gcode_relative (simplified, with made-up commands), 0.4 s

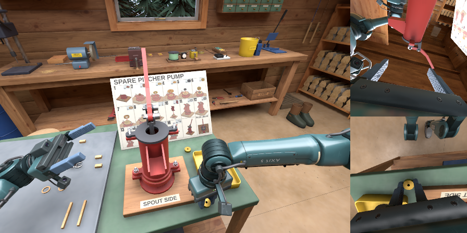R 349 -162 15, 1 0 -100, -19 98 -1, 26. L 458 149 226, 0 -91 41, 100 0 0, 104. Base. Head -11 34. Camera 116 -18 508, 81 -16 -57, -20 -98 0

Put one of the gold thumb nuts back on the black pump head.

T1 G91 G1 X0.1 Y0.1 Z23.9 A0.0 B0.0 C0.0 S17.7
